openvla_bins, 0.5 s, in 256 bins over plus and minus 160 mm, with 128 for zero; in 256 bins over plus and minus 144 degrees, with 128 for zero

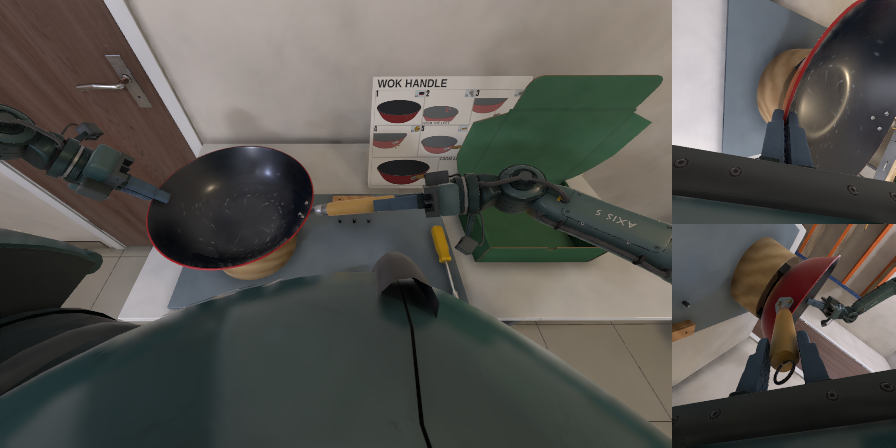R 85 -37 447, -94 8 33, -31 19 -93, 30. L -361 -55 501, 53 35 77, 85 -26 -47, 3. Base. Head 12 55. Camera 1365, 0 -57 -82

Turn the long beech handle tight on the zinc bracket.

128 127 128 127 128 128 103 128 128 128 128 128 128 1 128 128 128 128 128
